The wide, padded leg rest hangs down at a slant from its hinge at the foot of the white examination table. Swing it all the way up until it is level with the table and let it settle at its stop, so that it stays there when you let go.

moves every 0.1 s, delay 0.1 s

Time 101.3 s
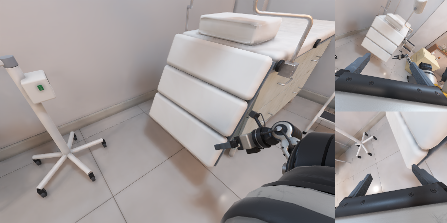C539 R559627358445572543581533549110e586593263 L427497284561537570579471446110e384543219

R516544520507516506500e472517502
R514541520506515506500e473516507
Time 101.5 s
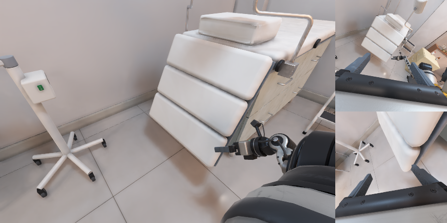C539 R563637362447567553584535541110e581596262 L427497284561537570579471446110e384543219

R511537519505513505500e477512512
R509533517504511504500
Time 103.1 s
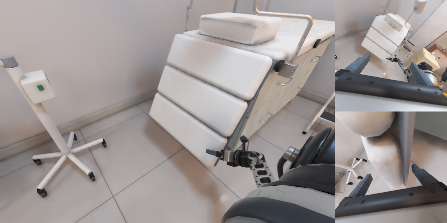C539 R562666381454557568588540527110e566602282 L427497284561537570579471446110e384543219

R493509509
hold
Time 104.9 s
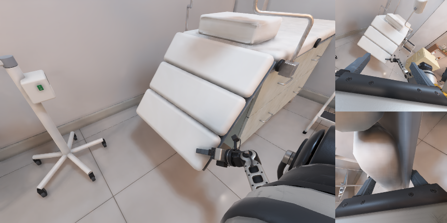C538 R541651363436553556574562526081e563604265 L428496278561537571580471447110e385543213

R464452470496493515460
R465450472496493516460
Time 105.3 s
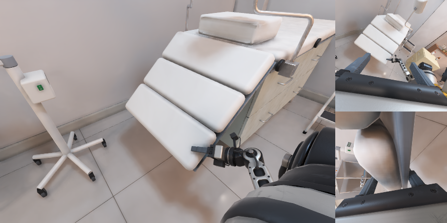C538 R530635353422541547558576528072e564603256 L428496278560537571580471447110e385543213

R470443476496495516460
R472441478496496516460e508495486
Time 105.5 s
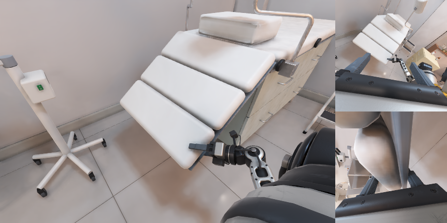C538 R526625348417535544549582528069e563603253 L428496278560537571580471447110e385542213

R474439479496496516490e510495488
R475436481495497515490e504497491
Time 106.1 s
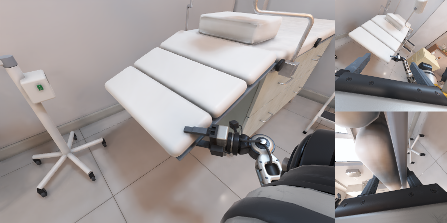C538 R516595340409517538525595517066e566602248 L428496279561537571580471447110e385542212

R486438491494499512490
R488442492495499511500
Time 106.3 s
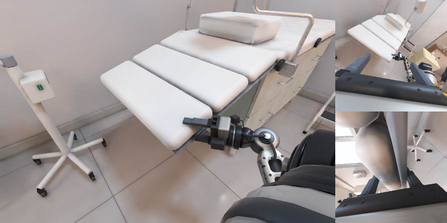C538 R514585338408513537519598511066e567601249 L428496278560537571580471447110e385542213

R490447494496499510500
R492450495497499509500
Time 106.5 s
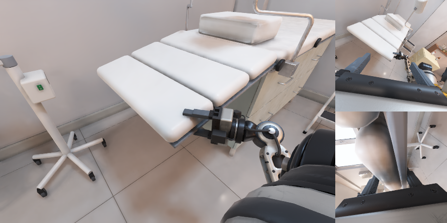C538 R513577338408510537514599507066e568601251 L428496278560537571580471447110e385542213

R493455496497499509500
R494460497498499508500
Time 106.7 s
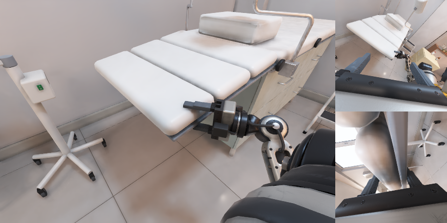C538 R513570337407507537509599504066e569601254 L428496278560537571580471447110e385542213

R494465497499499507500
R495469498499500506500
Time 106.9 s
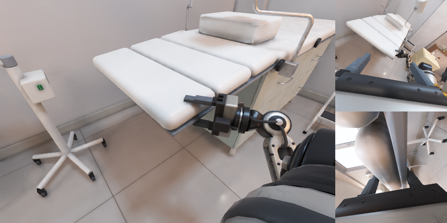C538 R513566337407505536506600502066e570601256 L428496278560537571580471447110e385542213

R495474498
R495479498
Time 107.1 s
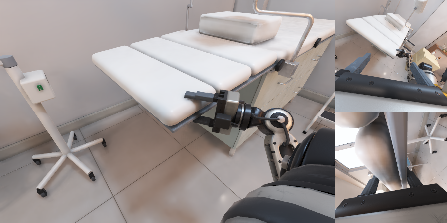C538 R513563337407504536504600500066e570601257 L428496278560537571580471447110e385542213

hold
hold
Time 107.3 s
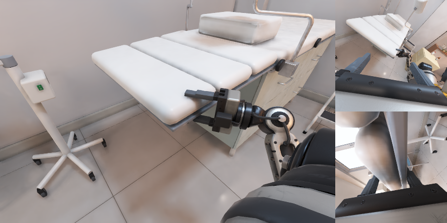C538 R513563337407504536504600500066e571601258 L428496278560537571580471447110e385542213

R495480498501500504500
R495478498
R495477498500500504500
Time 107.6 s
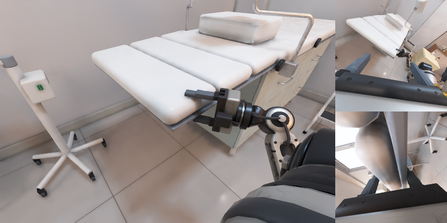C538 R513562337407504536504600500066e571601258 L428496278560537571580471447110e385542213

R495478498e498501511
R495480498501500504500
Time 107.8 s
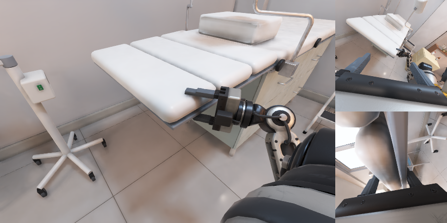C538 R513561337407503536503600499066e571601259 L428496278560537571580471447110e385542213

hold
hold
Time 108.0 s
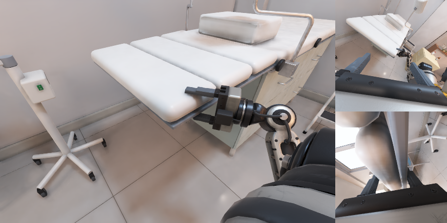C538 R513561337407503536503600499067e570601259 L428496278560537571580471447110e385542212

hold
hold
R497490499502500502500
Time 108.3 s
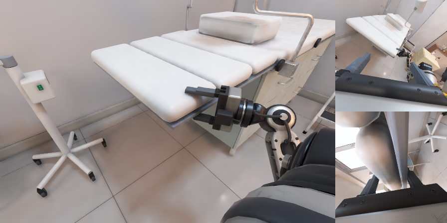C538 R513561337407503536503600499067e570601259 L428496278560537571580471447110e385543212

R499497500504500500540
R500497500503500500540
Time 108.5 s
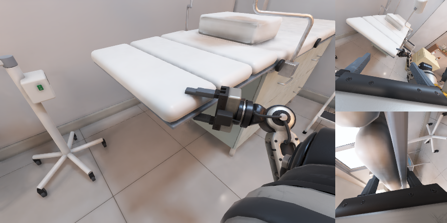C538 R513561337407502536503600500065e570601259 L428496278560537571580471447110e385543213

R500501500500500500534
R500501500
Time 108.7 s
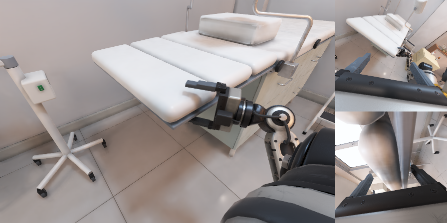C539 R513561343407502537503600502106e569602264 L427497284561537570579471446110e384544219

R502500499
R511499494
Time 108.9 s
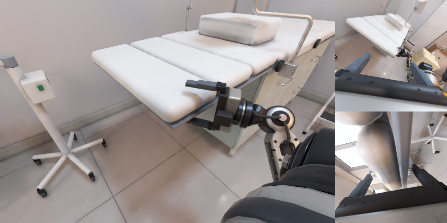C539 R513561343407501537502600502110e569602264 L427497284561537570579471446110e384544219

R521499487
R532499481
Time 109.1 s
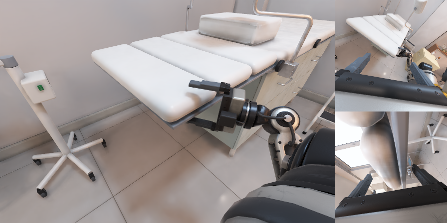C539 R516561341407502537502600502110e570602263 L427497284561537570579471446110e384544219

R539499476
R540499475
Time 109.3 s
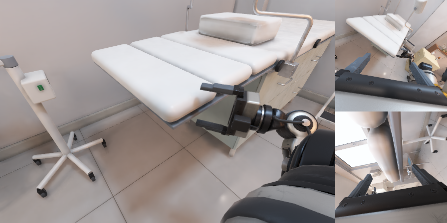C539 R523561336407502537503600502110e571601258 L427497284561537570579471446110e384543219

R537499477
R529499482
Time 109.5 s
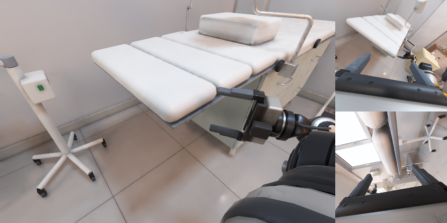C539 R532561331407502537503600502110e573599251 L427497284561537570579471446110e384543219

R521499487
R511499493500499500500
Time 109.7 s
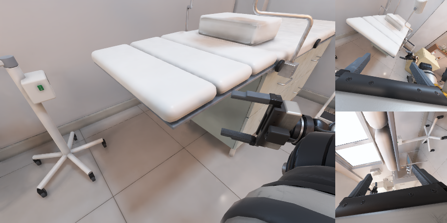C539 R537561327407502537503600502110e574597247 L427497284561537570579471446110e384543219

hold
R500500500
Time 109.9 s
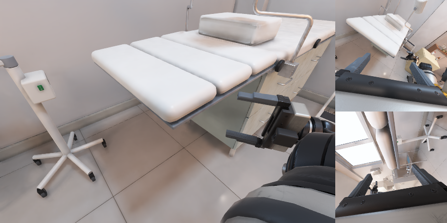C539 R539561326407502537503600502110e574596246 L427497284561537570579471446110e384543219

hold
hold
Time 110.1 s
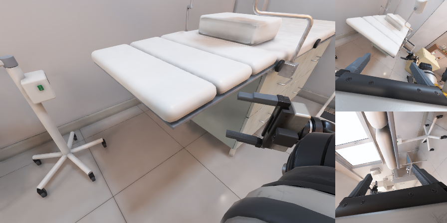C539 R539561326407502537503600502110e574596246 L427497284561537570579471446110e384543219

hold
hold
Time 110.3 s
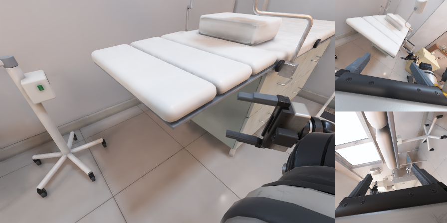C539 R539561326407502537503600502110e574596246 L427497284561537570579471446110e384543219

hold
hold
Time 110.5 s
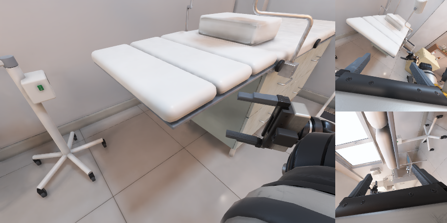C539 R539561326407502536503600502110e574596246 L427497284561537570579471446110e384543219

hold
hold
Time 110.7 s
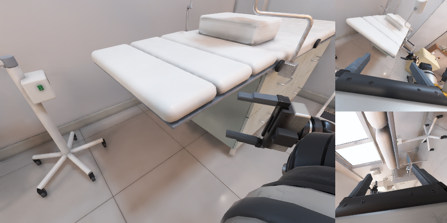C539 R539561326407502536503600502110e574596246 L427497284561537570579471446110e384543219

done
